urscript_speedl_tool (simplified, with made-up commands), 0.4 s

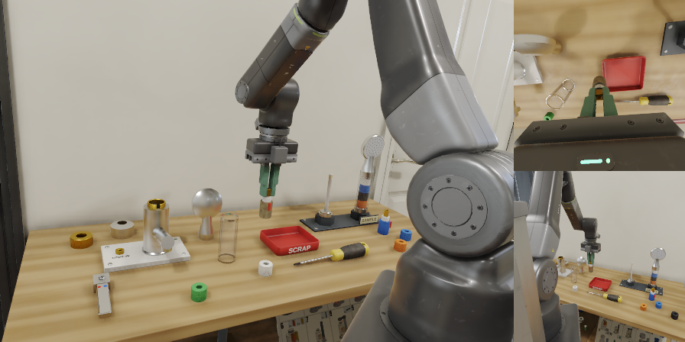R 48 271 822, -1 100 0, 90 1 43, 11. Base. Camera 415, 2 26 96, 100 -8 0

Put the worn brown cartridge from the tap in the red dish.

speedl(in_tool([-0.018, 0.138, 0.064, -0.02, -0.01, 0.00]), a=5)
rq_move(255)
set_base([0.000, 0.000, 0.000])
